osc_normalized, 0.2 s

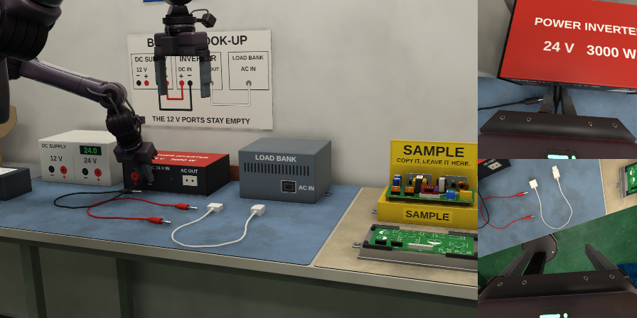R 417 -298 344, 0 0 -100, 0 -100 0, 110. L 651 75 53, 49 13 -86, 24 -97 0, 15. Base. Camera -482 -1103 468, 78 58 -23, 59 -81 -4

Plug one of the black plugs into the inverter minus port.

[0.000, 0.000, 0.000, 0.000, 0.000, 0.000, -1.00, 0.000, -0.003, 0.004, 0.000, 0.006, -0.001, 0.39, -0.003, 0.000, 0.000]
